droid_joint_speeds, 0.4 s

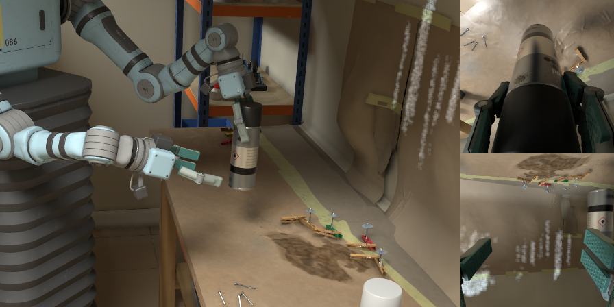R joints 36 -7 67 54 -64 -65, 587 22 284, 49 80 -34, -86 52 -2, 110. L joints 44 10 89 7 -113 15, 534 276 293, 35 4 -94, -28 96 -6, 65. Torso joints 488. Camera 1268 -1003 785, -49 80 -35, 84 54 5

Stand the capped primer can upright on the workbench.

[0.00, 0.00, -0.01, 0.00, 0.00, 0.00, 0.08, -0.36, 0.70, 0.19, 0.59, 0.17, 0.31, 0.55, 0.000]
